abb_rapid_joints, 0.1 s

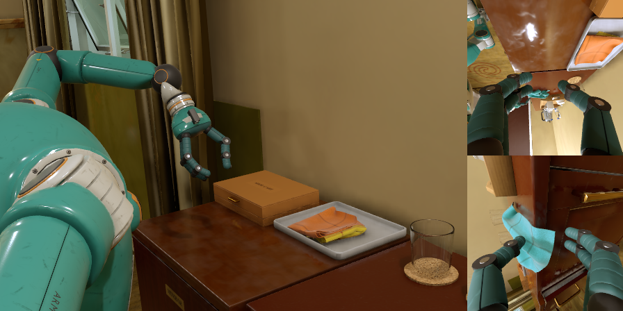R joints -41 62 16 125 38 2 -161, 331 -433 -8, 86 22 -46, -45 -10 -89, 63, tips 0 -41 146, 12 40 147, -12 40 147. L joints 122 98 -98 123 125 -49 -143, 440 187 193, 15 -57 -81, 99 2 17, 40, tips 0 29 146, 12 -28 147, -12 -28 147. Torso joints 421. Base. Camera -85 -814 520, 48 84 -26, 85 -51 -7
T_ROB_R: MoveAbsJ [-40.6,62.4,16.1,124.6,38.2,2.3,-161.4], vmax, fine, tool0;
T_ROB_R: g_MoveTo 63.4;
T_ROB_R: Set_thumb [0.0,-40.8,146.0];
T_ROB_R: Set_index [11.5,39.7,146.7];
T_ROB_R: Set_middle [-11.5,39.6,146.9];
T_ROB_L: MoveAbsJ [122.4,97.7,-98.1,123.4,125.0,-48.7,-143.4], vmax, fine, tool0;
T_ROB_L: g_MoveTo 40.3;
T_ROB_L: Set_thumb [0.0,29.4,145.7];
T_ROB_L: Set_index [11.5,-28.1,146.7];
T_ROB_L: Set_middle [-11.5,-28.0,147.0];
Set_torso [420.8];
Set_base [0.0,0.0,0.0];

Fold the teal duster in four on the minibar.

T_ROB_R: MoveAbsJ [-38.2,60.5,13.7,120.4,23.3,11.1,-150.1], vmax, fine, tool0;
T_ROB_R: g_MoveTo 63.6;
T_ROB_R: Set_index [11.5,40.0,146.7];
T_ROB_R: Set_middle [-11.5,39.9,146.9];
T_ROB_L: g_MoveTo 40.4;
T_ROB_L: Set_thumb [0.0,29.5,145.7];
T_ROB_L: Set_index [11.5,-28.1,146.6];
T_ROB_L: Set_middle [-11.5,-28.1,147.0];
Set_base [-0.1,0.2,0.0];
